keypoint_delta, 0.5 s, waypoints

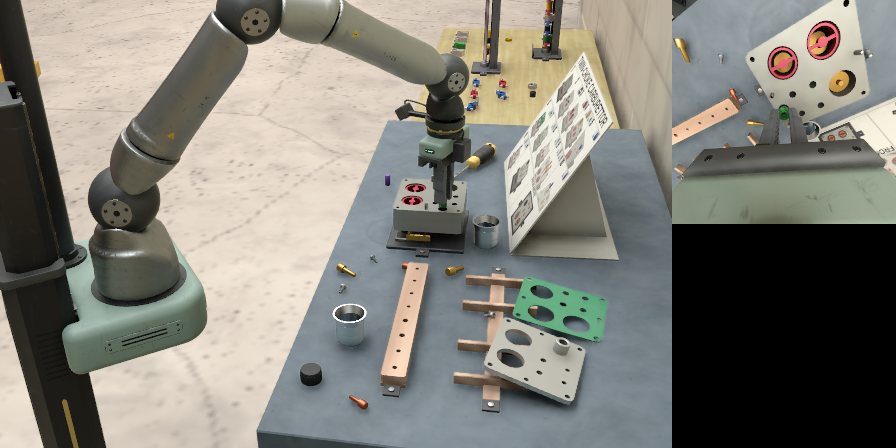R 172 638 1310, 0 100 0, 55 0 83, 14. Base. Camera 746, -2 47 88, 100 4 0

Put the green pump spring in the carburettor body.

R500509499503501505498501497 B500500500
